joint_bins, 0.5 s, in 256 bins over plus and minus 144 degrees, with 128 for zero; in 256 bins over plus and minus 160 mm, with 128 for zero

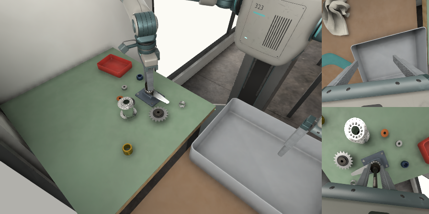R joints 99 44 -99 111 -85 85 -89, 566 -221 923, 0 0 -100, -42 -91 0, 34. L joints 106 61 -92 110 -79 98 -130, 541 365 1022, 0 0 -100, 0 -100 0, 128. Torso joints 648. Base. Camera 927 256 1459, -44 -49 -75, -74 67 -1

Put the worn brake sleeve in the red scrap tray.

130 128 129 128 130 130 128 47 128 128 128 128 128 128 128 255 128 128 128 128
